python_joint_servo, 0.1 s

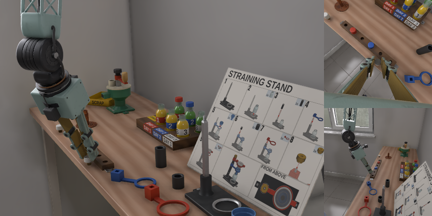R joints -34 60 132 0 -37 0, 589 376 46, 35 24 -91, 56 -83 0, 25. Torso joints 260. Base. Camera 230 -920 554, 40 87 -28, 90 -43 -5
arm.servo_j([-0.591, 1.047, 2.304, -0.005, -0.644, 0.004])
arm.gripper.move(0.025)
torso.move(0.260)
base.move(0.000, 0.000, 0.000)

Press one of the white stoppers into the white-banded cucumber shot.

arm.servo_j([-0.591, 1.049, 2.304, -0.004, -0.646, 0.004])
arm.gripper.move(0.001)
